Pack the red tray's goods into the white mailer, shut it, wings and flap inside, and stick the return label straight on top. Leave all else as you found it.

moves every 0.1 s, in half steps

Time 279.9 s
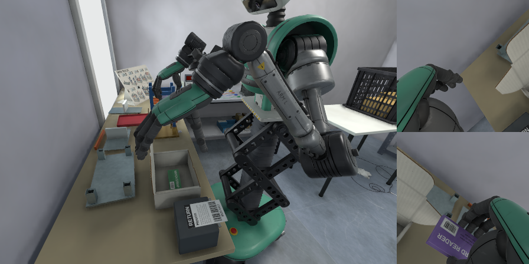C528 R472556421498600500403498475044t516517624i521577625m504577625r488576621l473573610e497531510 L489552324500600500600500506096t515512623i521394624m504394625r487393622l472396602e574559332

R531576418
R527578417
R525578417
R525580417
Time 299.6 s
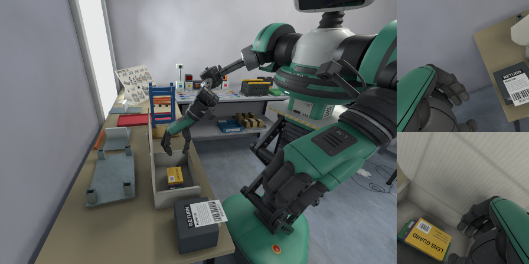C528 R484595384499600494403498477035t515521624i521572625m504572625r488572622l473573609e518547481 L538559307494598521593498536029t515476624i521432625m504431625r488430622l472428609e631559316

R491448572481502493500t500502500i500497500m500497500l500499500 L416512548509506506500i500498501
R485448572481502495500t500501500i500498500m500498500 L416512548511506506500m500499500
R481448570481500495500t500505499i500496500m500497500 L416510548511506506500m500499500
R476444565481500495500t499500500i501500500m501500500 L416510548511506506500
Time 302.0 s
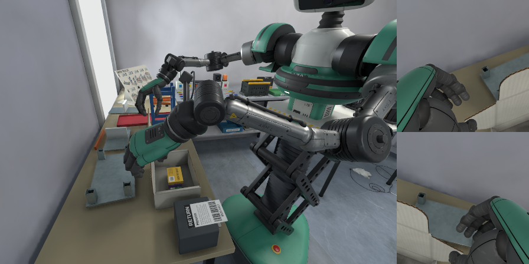C528 R456568410508591458402500480029t515525624i521569625m504569625r488570622l473572609e522532507 L473569337489591541597501524029t515475624i521431626m504431625r488430622l472429609e583547331

R502534486t500504500i500495500m500495500r500495500l500495500 L495534517t500495500i500507499m500505500r500505500l500505500
R503536484 L495536519502502500500
R503538484500500498500t500504500i500495500m500495500r500495500l500495500 L495536519t500495500i500506500m500505500r500505500l500505500
R502532486t500504500i500496500m500496500r500496500l500496500 L495532515t500500499i500499500m499500500r500504500l500503500
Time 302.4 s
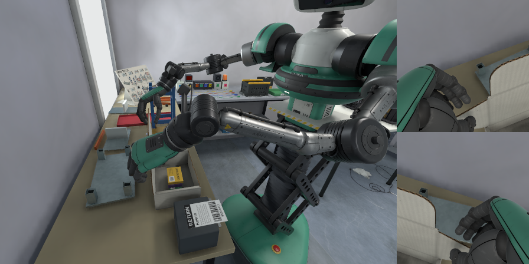C528 R457576406509591458402501480020t515529624i521564626m504564625r488564622l472566609e522535505 L472577341490590541597501523018t515470624i521438625m504436625r488436622l472434609e583549333

R504524489t500501500i500499500m499500500 L498526512t500496499i500502500m500501500
R503516492t500505499i500497499m500499500 L499518508t500499500i500501500m500502500
R501510496t500499500i500499500 L499510506t500500501i500501500m500501500l500501500
R500504498t500503500i500497500m500498500 Lt500496499i500503499m500502499
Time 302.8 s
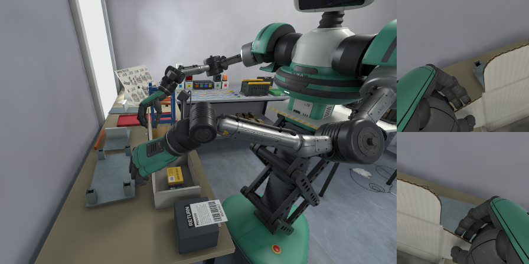C528 R457580405509591458402501480015t515532624i521561625m504562625r488562622l472564609e522537503 L471580343490590541597501523017t515469624i521438625m504437625r488438622l472436609e583550334

Rt500500501i500500501m500499500 Lt500501500i500501500m500501500
Rt500502500i500499500 Lt500496499i500502500
Rt500507498i500496498m500497499r500493500l500493500 Lt500501501i500500501m500501501r500502500l500502500
Rt500504500i500494500m500495500r500495500l500494500 Lt500498501i500504500m500505500r500505500l500505500
Ri500496500r500494500l500494500 Lt500498501i500505500m500505500r500505500l500505500
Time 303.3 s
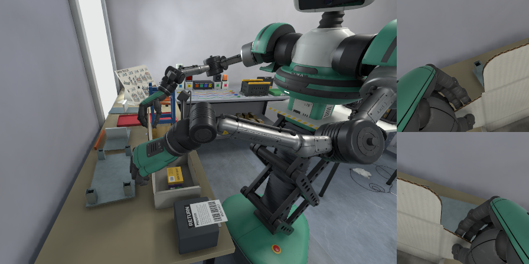C528 R457580405509590458402501480006t515537623i521557625m504559625r488558622l472559610e522537503 L471580343490590541597501523012t515467624i521441626m504440626r488440622l472438609e583550334

Rt500501501i500497501m500496501r500494500l500494500 Lt500496500i500506500m500506500r500505500l500505500
Rt500503500i500495500m500495500 Lt500495500i500505500m500505500r500505500l501505500
Rt500504500i500495500m500495500r500498499 Lt500495500i500505500m500505500r500505500l501505500
Rt500501500i500498500m500499500r500498499l501497500 Lt500495500m500505500r500504500l500504500
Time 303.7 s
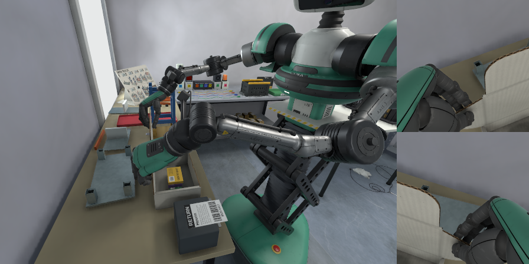C528 R457580405509590458402501480001t515537625i521553626m504553626r488553622l472553610e522537503 L471580343490590541597501523001t515463625i521447626m504446626r488446622l473445609e583550334

Rt500505498i500498498m500500499 Lt500498499i500502499m500501499r500505500l500505500
Rt501510496i499496497m500499498 Lt500493497i500504498r500505500l500505500
Rt501512496i499495498 Lt501489495i499506497m500501498r500502499
Rt501510496m500498499r500498499 Lt501487496m500503499r500503499
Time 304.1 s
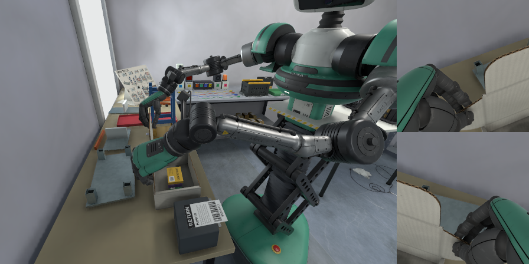C528 R457580405509591458402501480000t515539624i521553625m504554625r487553622l473551610e522537503 L471580343490590541597501523000t515462624i521448625m504447625r487450623l472450609e583550334

Rt501510497i500494498l500499500 Lt501488496
Lm501502499
Lr501503499
R502498500500502500500 L502500500500498498500
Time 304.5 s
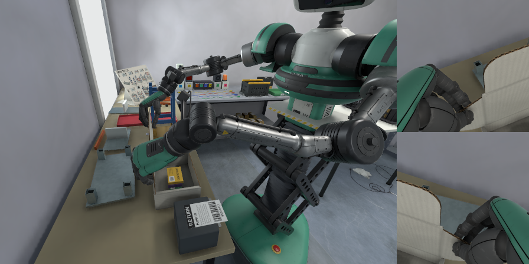C528 R457580405509590458402501480000t515539624i521553625m504554625r487553622l473550610e522537503 L471580343490590541597501523000t515462624i520448625m504448625r487450622l472451609e583550334

R502498500500506500500 L502498500500494498500
R504498501500512498500 L504498501500486498500
R508498501501520496500 L508500501501478496500
R510500502501528494500 L509500504503472494500
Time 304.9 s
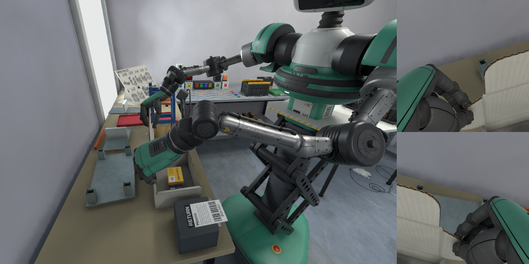C528 R458580405506590458400502491000t515539624i521552625m504554625r487553622l473550610e522537503 L472580343488591540594498533000t515462624i520448625m505448625r487450623l472451609e584552334

R512500500499534492500 L511500504505468493500e514506488
R512500500499536492500 L513500506505464495500e515504486
R514500501497536493500 L513500506505464495500t501489496r501505498e513508494
R516500499497536493500 L513500508507464495500e509514506
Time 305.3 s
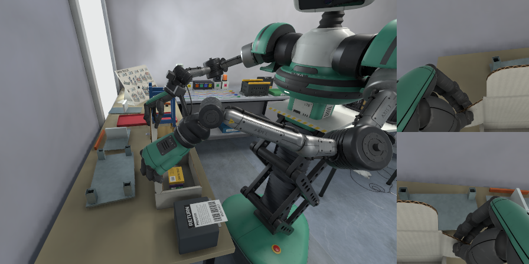C528 R460580405500590456401507515000t514539624i521552625m504554625r487555622l473550610e521539501 L474580344481590540584493555000t515462624i520448625m505448625r487449623l472451609e587553332

R516502499495536493500 L513502508507464497500
R517502497495534495500 L512502510507462497500
R519502497495534495500i499496499r501495498 L514502513508462499500
R519502495492536497500 L514502513510464500500
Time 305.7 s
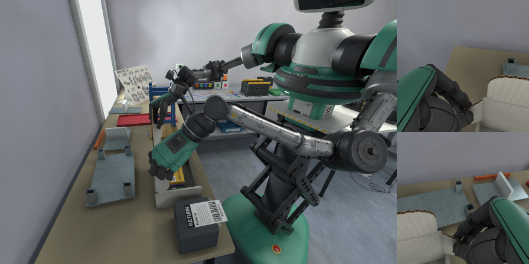C528 R463580405492588454408511538000t514539624i521552625m504554625r487554622l473550610e521542498 L477580345472588538567489574000t515462624i520448625m505448624r487450623l472451609e589557335

R519504495491536496500e498512479 L514504513510464502500e508514510
R519504493490536498500 L514504513509464504500e508508501
R519506493490534498500 L514504515509464504500e508508501
R519506493488534500500 L514506515511464506500e508514510
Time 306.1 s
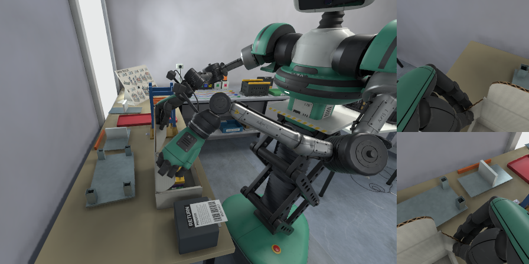C528 R466580404480585451420515559000t515539624i520552625m504554625r487553622l473550610e521545494 L479581347461585535547485587000t515462624i520448625m505448624r487451622l472451609e591559335

R519506493486534499500r501498499 L514506515513466508500e508524524
R519508493486534501500 L514506515513466508500e510530534
R520508491485534503500 L513508517514466511500e510528534
R520510491483534505500 L513508517514466511500
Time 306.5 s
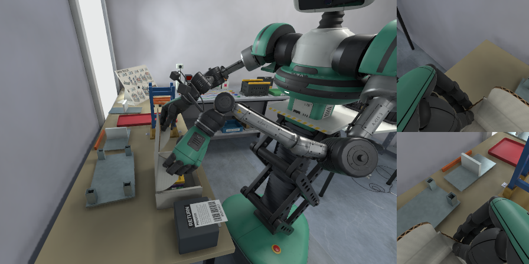C528 R469581403469580449434520572000t515538624i520552626m504554625r488553621l473550610e522549490 L481582349450580532529480594000t516462624i520448625m505448624r487451622l472451609e593564341

R520510491481532505500r500499500 L513508517514466513500
R520512491481532505500 L513510517514468515500
R520512491482530507500 L511510516513470517500
R520514491482526511500 L514514515513474519500
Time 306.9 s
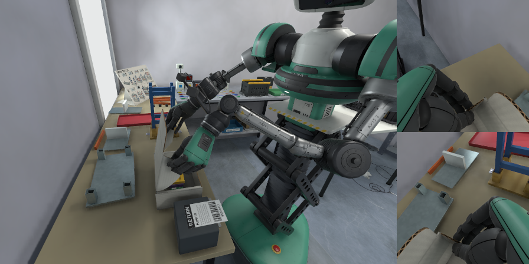C528 R472582402451571449452528583000t515538624i520552626m504554625r488553621l473550610e525555487 L484583352434571525507473596000t516463624i520448625m505448624r487452622l472451609e596569346

R521518494483518515500e527536495 L516516515510480522500t500488496i500505498m499500500
R523522498486512520500e538542503 L520520514504488525500
R524526502490504525500e545542510 L522524512499496528500
R526528503491500529500e547538519 L523528508495500530500
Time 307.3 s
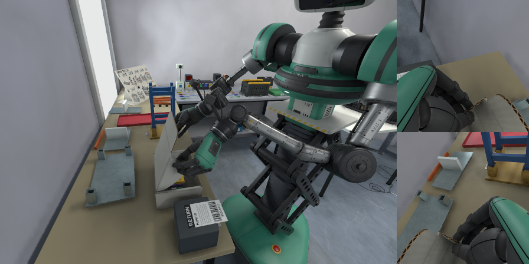C528 R477585402438558447454528584000t515538624i520552626m504554624r488553621l473550610e531562487 L488586353421557520505472596001t516463624i521448625m504448624r487452622l472451609e605574348

R524532504492496531500e549534523 L523530508493504529500
R522532504495494530500e549530521 L521530508493506529500
R520528504497494528500e547526519 L517528505493506527500
R516524501498494522500e540522513 L513524504494506521500
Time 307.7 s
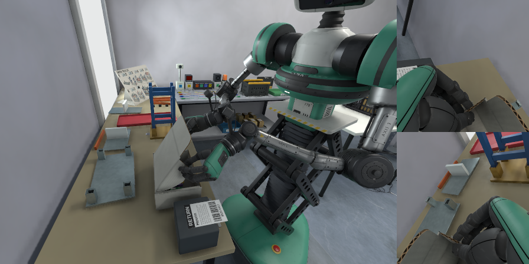C528 R480589403429544445448522583000t515538624i520552626m504554625r488553621l473550610e541568491 L492590354412544520511478597001t516463624i521448625m504448624r487452622l472451609e617578348

R512518500497494516500e531518510 L509518504493506515500
R506512499499496508500e519512505 L503512505496504509500
R503508496
R501504496
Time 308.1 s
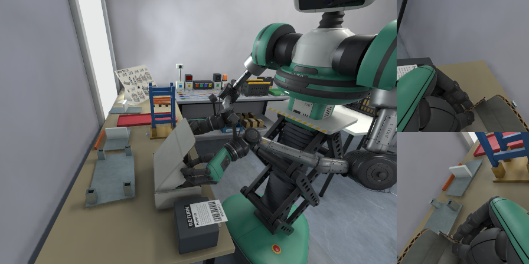C528 R482591404427538443446518582000t515538624i520553626m504554625r488553621l473550610e545570492 L493591354410538520514482597001t516463624i521447625m504448624r487452622l472451609e621579347

R501504496500498500500
L498502502
hold
Rr500501500 Lt499491497i500504499r500502499
Rt500508497i500496498m500499500 Lt500497499i500501500r500501500
Rt500507498i500497499 Lt500501500i500499500m500499500r500499500
Rt500506498 Lt500501500i500499500m500498500l500498500
Rt500505498i500497499 Lt500502500i500498500m500497500r500498500l500497500
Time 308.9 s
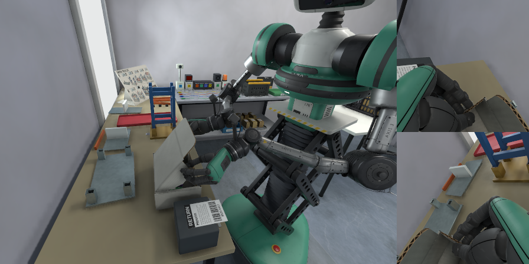C528 R482591404427538443446518582001t515538624i521554626m504554625r488554621l473550610e545570492 L493591354410538520514482597004t516465625i521446626m503447624r487451622l472451609e621579347

Rt500504499i500498499 Lt500502500i500497500m500497500r500497500l500496500
Lt500505500i500492500m500493500r500495500l500494500
Rt500504499m500499500 Lt500509500i500485500m500489501r500483500l499485500
Lt500506500r500484499l500486500
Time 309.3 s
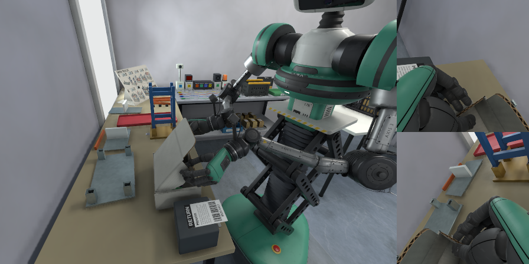C528 R482591404427538443446518582002t515537625i521554626m504554625r488554621l473550610e545570492 L493592355410538521515482597017t516470625i521438626m503439625r487443622l472442609e621579347

Li500495500r501487499l500491500
Rt500504499 Lr501493499l501495500
Lt499500500i500502500r500499500
Lr500502501
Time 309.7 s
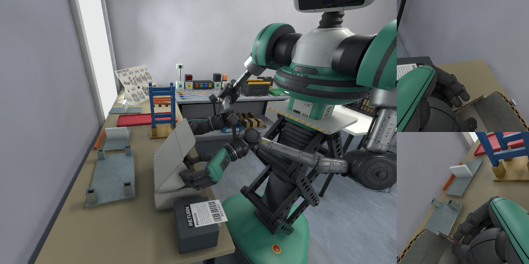C528 R482591403427538443445518582002t515537625i521553625m504554625r488554622l473550610e545570492 L493592355410538521515482597025t516473625i521432626m503434625r488430621l472432609e621579347

Lm501499500l500499500
hold
hold
hold
L506498501
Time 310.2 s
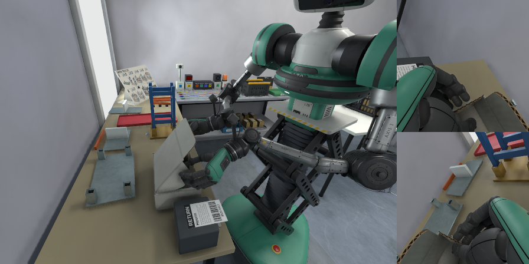C528 R482591403427538443445518582002t515537625i521553625m504554625r488554622l473550610e545570492 L493592355410538521515482597025t515473625i521433626m504433625r488433622l473431609e621579347

L512494500
L524488502498502498500
L534480504497504495500
L542476505493510493500e532490469
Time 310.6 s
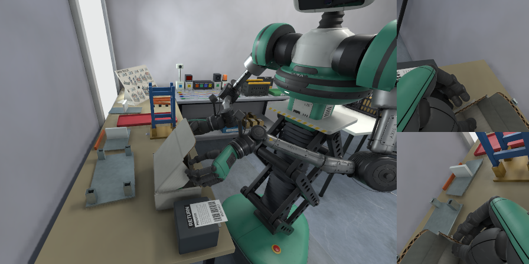C528 R482591403427538443445518582002t515537625i521553625m504554625r488554622l473550610e545570492 L499589355411540522516483597025t515473625i521433626m504433625r488433622l473431609e624579346

L542474503490516488500
L540474503487522483500
L538474505485526481500
L536472504483530479500
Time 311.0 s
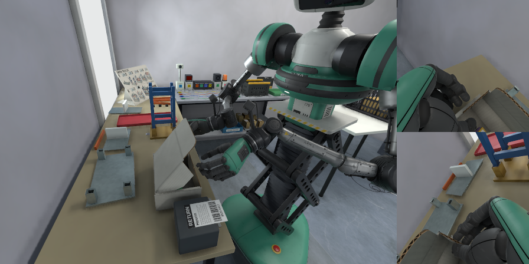C528 R482591403427538443445518582002t515537625i521553625m504554625r488554622l473550610e545570492 L506584356419550529527489596025t515473625i521433626m504433625r488433622l473431609e630575337

L536472504482530478500
L530472505482528478500
L523472508482528478500e491464450
L512470510482528478500
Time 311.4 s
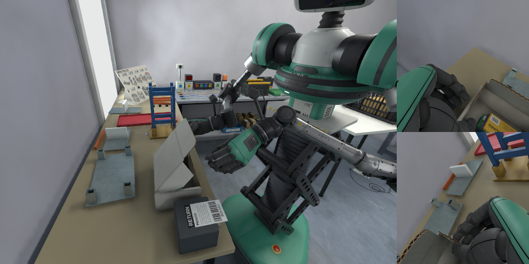C528 R482591403427538443445518582002t515537625i521553625m504554625r488554622l473550610e545570492 L513579358433565536545496589025t515473625i521433626m504433625r488433622l473431609e630568326

L506468511482530478500
L499468514483528479500
L497466516483528479500
L495466517482528478500
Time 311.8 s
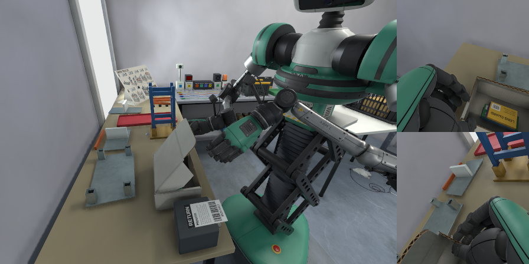C528 R482591403427538443445518582002t515537625i521553625m504554625r488554622l473550610e545570492 L514572361454580539563499577025t515473625i521433626m504433625r488433622l473431609e623563320

L495466515482528478500
L495468515482528478500
L493468515483528479500
L489470518483528479500
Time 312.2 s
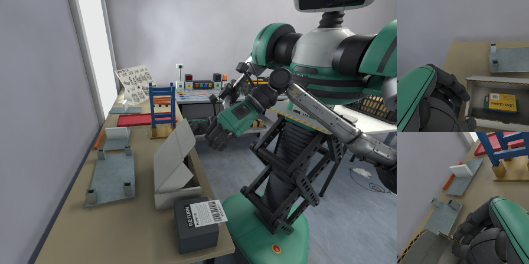C528 R482591403427538443445518582002t515537625i521553625m504554625r488554622l473550610e545570492 L514566364473590535577498563025t515473625i521433626m504433625r488433622l473431609e612557318

L484472522483528479500e435464499
L473478524482528478500
L465484524482528478500
L456490529482528478500
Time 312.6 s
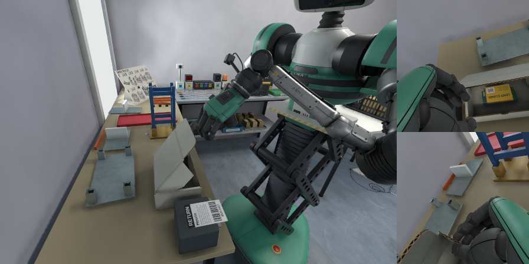C528 R482591403427538443445518582002t515537625i521553625m504554625r488554622l473550610e545570492 L510563369491596528587494549025t515473625i521433626m504433625r488433622l473431609e598550320

L452494530483528481500
L450494530483528481500
L454498530483526481500
L458502533485524483500
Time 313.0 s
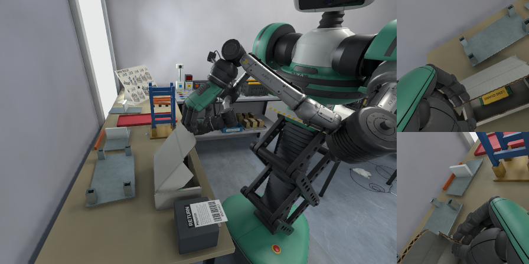C528 R482591403427538443445518582002t515537625i521553625m504554625r488554622l473550610e545570492 L500562376511598514594485531025t515473625i521433626m504433625r488433622l473431609e583543327

L463508536486520485500
L469514535490514490500
L478518535493510493500
L485516526497508495500
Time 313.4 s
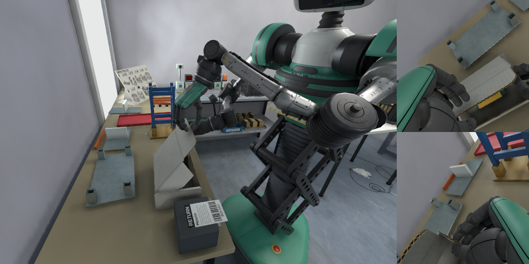C528 R482591403428538443445518582002t515537625i521553625m504554625r488554622l473550610e545570492 L495565383520598506595479522025t515473625i521433626m504433625r488433622l473431609e575539336

L491510517
L495504507498502500500
hold
hold
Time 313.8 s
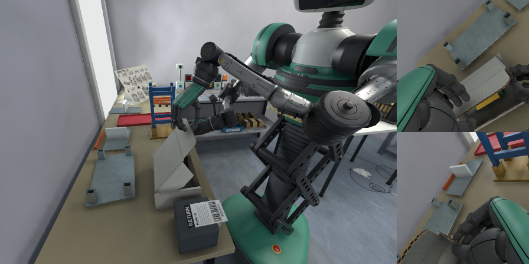C528 R482591403428538443445518582002t515537625i521553625m504554625r488554622l473550610e545570492 L494566384520598504596479521025t515473625i521433626m504433625r488433622l473431609e573538338

L500500498
hold
hold
L498506502t500496500i500503500m500503500r500503500l500503500
L498512502t500496499i500502499m500501499r500504500l500504500
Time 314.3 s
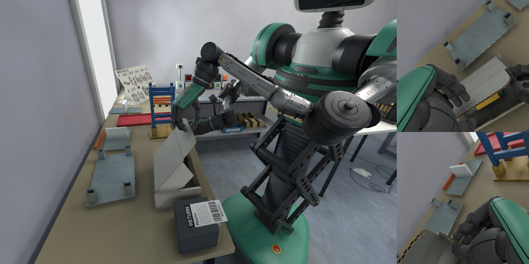C528 R482591403428538443445518582002t515537625i521553625m504554625r488554622l473550610e545570492 L494566384520598504596479521024t515472625i521433626m504434625r488433622l473431609e573539338

L497516504t500496499i500502499
Rt500503499i500499500m501500500 L498514502500498500500t500499500m499500500
Rt500501500i500499500m501500500 L498510502t500498500i500501501
Rt500499500i500501500m500501500r500501500l500501500
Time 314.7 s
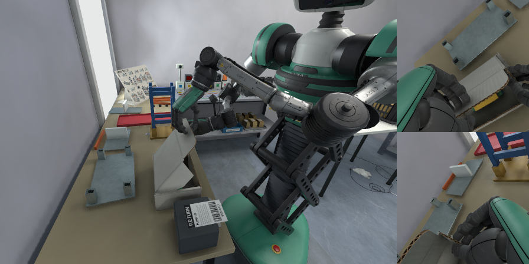C528 R482591403428538443445518582002t515537625i521553626m504554625r488554622l473550610e545570492 L493569385520598504595479522019t515469624i521435625m504434625r488437622l473435609e574540339

Rt500499500r500502500l500502500 Li500501500m500501500r500504500l500503500
Rt500498500i500503500m499502500r500503500l500503500 Lt500499500i500501500m500502500l500504500
Rt500497500i500503500m499503500r500503500l500503500 Lt500499500r500504500l500504500
Rt500494500i500507500m500507500r500506500l499507500 Li500501500
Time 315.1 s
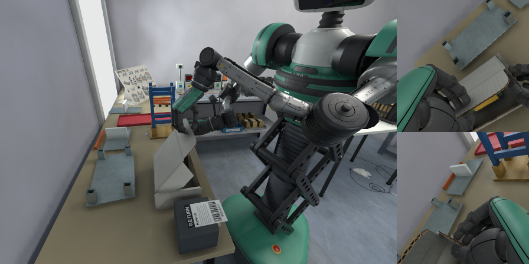C528 R482591403428538443445518581007t515535625i521556626m503556625r488557621l473553610e545570492 L493569385520598504595479522016t515467624i521437625m504436625r488440622l472438609e574540339

Rt500491500i500511500m500511500r500509500l500513500 Lt500502500m501502500r500496500l500496500
Rt500493500r500509500l500511500
Lm501502500
Rt500499500l500506500 Lm500502500l500499500
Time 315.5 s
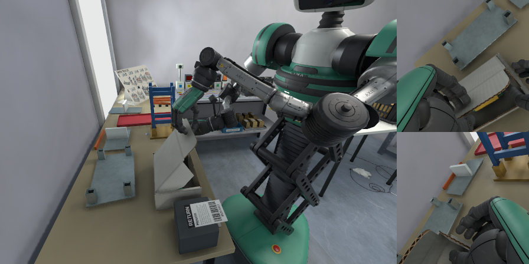C528 R482591403428538442445518581025t515527625i521566625m503567625r488567621l472565610e545570492 L493569385520598504595479522017t515469624i521437625m504436625r488437622l472435609e574540339

Lm500502500
hold
hold
hold
R504498503
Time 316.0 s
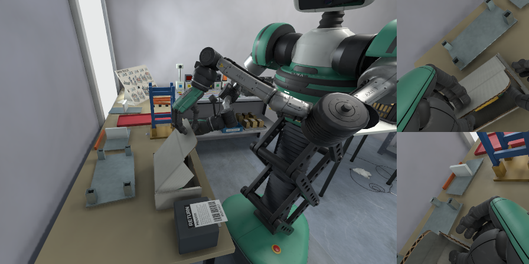C528 R482591403428538443445518581026t515526625i521567626m503567625r488568621l472570610e545570492 L493569385520598504595479522017t515469624i521437625m504438626r488436622l472435609e574540339

R508494503e513508504 Lm499501499
R517490507500498500500e527512507
R527484511500496500500e536514515
R535478519502492498500e537506529
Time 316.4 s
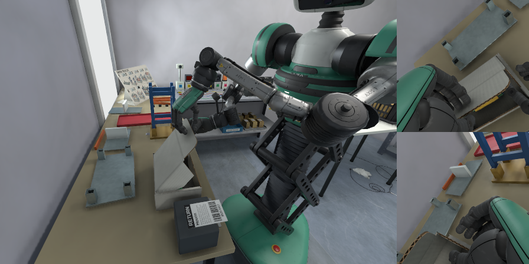C528 R486589405429539441443518580026t515526625i521567626m503567625r488568621l472570610e550572493 L493569385520598504595479522017t515469624i521437625m503438625r488436622l472435609e574540339

R538476525505486495500t500499500i500502500m501501501r500502500l500502500e535498543
R529480532507478493500t500493500i500507500m501507501r500507500l500507500e528484560
R516486535510470492500t500487500i500513500m500512500r500512500l500512500e519470573 Lm501501500
R503494537510466490500t500483500i500516500m500516500r500513500l500516500
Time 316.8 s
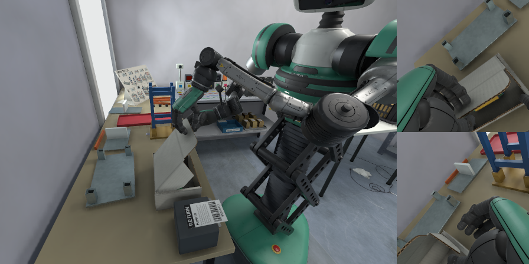C528 R491586411442546433432517571044t515517625i521577626m504576626r488577622l472579610e556569504 L493569385520598504595479522017t515469624i521437625m504438625r488436622l472435609e574540339

R493498539510466490500i500513500m500513500r500513500l500512499
R485502538510466490500
R480504533510466488500
R472502519510466488500 L504504501
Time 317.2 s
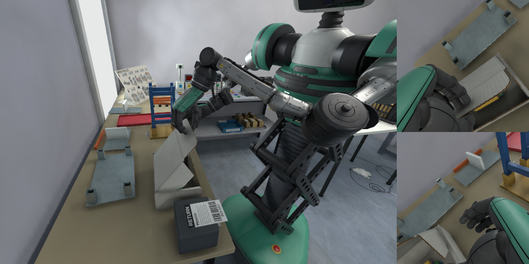C528 R489587418463554425418519554064t515508625i521586626m504586626r488587622l473585610e551554520 L493569385520598504595479522017t515469624i521437625m504438625r488436622l472435609e574540339

R464500506512466488500l500503499 L508508501500500502500m500501500
R455496490512466490500 L516514503499500504500m500500501e513508486
R451494479510466490500 L521520506499500506500
R448494472510466490500 L527526507499500508500
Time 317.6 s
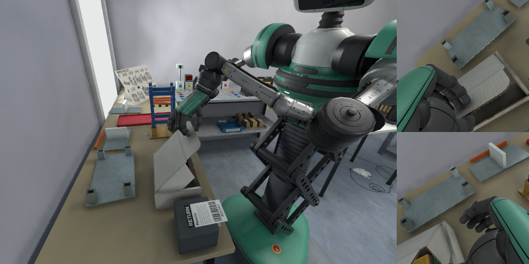C528 R481586415486562423409523534064t515508625i521587626m504587626r488587622l474586610e543543522 L496572385517598504596483522017t515469624i521437625m504438626r488436622l472435609e576541336

R446494472510466488500 L529532507498500510500m500499500
R448496470510466488500l499503499 L531536508498502512500
R449496466510466490500 L531536508498500514500t500503500i500497500m500496499r500497500l500497500
R456502453510468490500 L531538508498500514500m500495500
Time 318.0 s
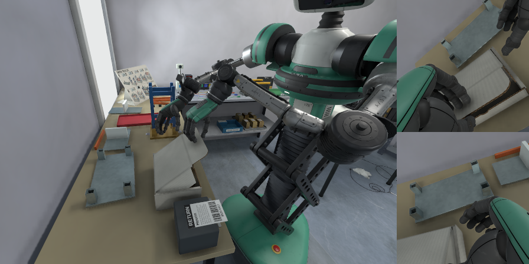C528 R472586410507567426405528516064t515508625i521587626m504587626r488587622l473585610e535543516 L502578387509600502597491522019t515470624i521437625m504437625r488436622l472434609e582547333

R464508441510468490500l499503499e454520429 L529538507498500512500
R475518422510470490500 L527540507496500511500m499497501
R482522407510470492500 L526540505496500511500t500503500i500497500m499495501r500497500l500497500
R490530399510472492500l500503499 L524542504498500512500t500504500i500496500m499493501r500496500l500496500
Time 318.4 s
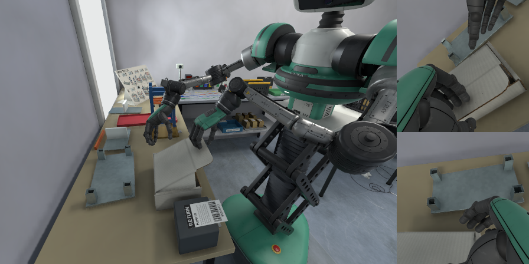C528 R466590393530570435406535495064t515508625i521587626m504587626r488587622l473585610e526548499 L507587388499600500598501522027t515474624i521433625m503431625r488432622l472430609e588552330

R491532403509474494500 L524542504498500510500i500496500
R498538418509478496500 L520542504498500510500i500496500m500496500
R503542440507482495500l499503499 L519542505498500510500m501501500
R505542462505486497500 L517540505498500510500
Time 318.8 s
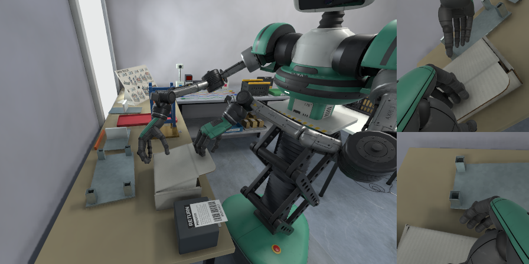C528 R466597379541572444409539484064t515508625i521587626m504587626r488587622l474584610e520551479 L510594388493600499597508522034t515476624i521429625m503426625r488430622l472428609e594556329

R507538481502490498500 L515532505499500508500m501503500
R508528491502494498500l499503499 L510524502497500506500i500501500m500503499e511504496
R505518497 L506516501i500502500m500504499
R502508498
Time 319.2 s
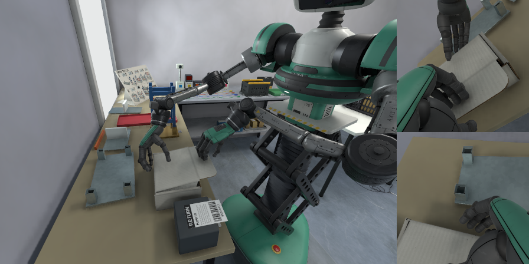C528 R467603376545572447411541480064t515508625i521587626m504587626r488587622l474584611e521552474 L513599389488599497597512522032t515476624i521429625m504429625r488430622l472428609e596558328

Rl499503499 L502502500m500503500
hold
hold
R506502501498500512500 L502506500500500502500
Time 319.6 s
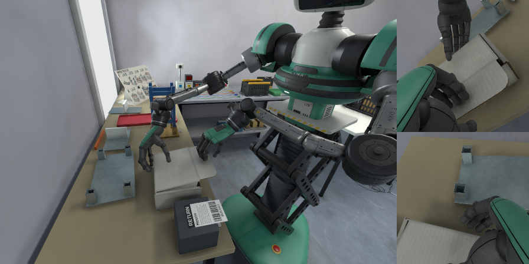C528 R468603376545572447411541480064t515508625i521587626m504587626r488587622l474583611e521553474 L513599389488599497597512522031t515476624i521430625m504431625r488430622l472428609e597558328

R512506502494500523500 L502512500499500504500
R518508503492498533500 L504520501499500506500
R520508504492498535500 L504522503499500508500
R522508502492500535500l499505499 L506526503498500510500m500499500
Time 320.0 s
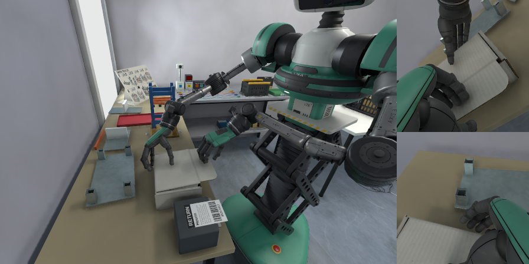C528 R470605377528578444404518478064t515508625i521587626m504587626r488587622l474584611e524555481 L513603389484599496596517522030t515476624i521430625m504432625r488430622l472428609e598559329

R518508501491500529500l499505499e519514532 L504526501498500510500m500499501
R512506500493500517500l499505499 L504528501498500510500m500498501
Rl499505498 L502532500498500512500
R502502498500500500500t500499500l498505498 L498538500495500515500
